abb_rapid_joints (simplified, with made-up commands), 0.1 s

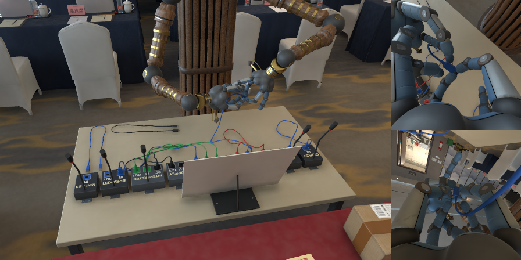R joints 62 23 -81 97 106 -83 -147, 523 35 208, -25 96 -10, -91 -20 38, 40, tips 0 -30 178, 29 0 178, 0 30 178, -29 0 178. L joints 56 74 -107 117 96 -57 51, 518 66 179, -17 -57 -81, -99 9 14, 5, tips 0 13 162, 116 0 176, -1 -12 160, -116 0 177. Torso joints 384. Base. Camera 1772 -436 965, -79 15 -60, 19 98 0
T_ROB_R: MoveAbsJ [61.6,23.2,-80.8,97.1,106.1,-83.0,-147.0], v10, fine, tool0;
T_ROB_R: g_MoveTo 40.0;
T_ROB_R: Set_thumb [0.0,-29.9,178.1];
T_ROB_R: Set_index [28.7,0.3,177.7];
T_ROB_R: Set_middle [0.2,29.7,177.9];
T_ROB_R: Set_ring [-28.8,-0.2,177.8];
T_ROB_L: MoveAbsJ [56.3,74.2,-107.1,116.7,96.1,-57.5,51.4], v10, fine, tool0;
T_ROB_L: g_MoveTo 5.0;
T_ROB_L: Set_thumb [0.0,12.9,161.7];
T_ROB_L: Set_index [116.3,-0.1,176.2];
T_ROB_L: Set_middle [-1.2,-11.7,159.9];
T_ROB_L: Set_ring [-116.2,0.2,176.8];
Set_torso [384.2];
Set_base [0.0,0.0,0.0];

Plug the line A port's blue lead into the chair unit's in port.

T_ROB_R: MoveAbsJ [61.2,22.8,-80.8,96.7,105.7,-82.6,-147.3], v40, fine, tool0;
T_ROB_R: g_MoveTo 33.3;
T_ROB_R: Set_thumb [0.0,-25.1,176.7];
T_ROB_R: Set_index [23.0,0.3,176.1];
T_ROB_R: Set_middle [0.2,24.4,176.2];
T_ROB_R: Set_ring [-23.1,-0.2,176.1];
T_ROB_L: g_MoveTo 0.0;
T_ROB_L: Set_thumb [0.0,-2.6,148.8];
T_ROB_L: Set_index [116.1,-0.1,176.3];
T_ROB_L: Set_middle [-0.1,9.3,141.8];
T_ROB_L: Set_ring [-116.9,0.2,176.1];
Set_base [0.0,0.1,0.0];
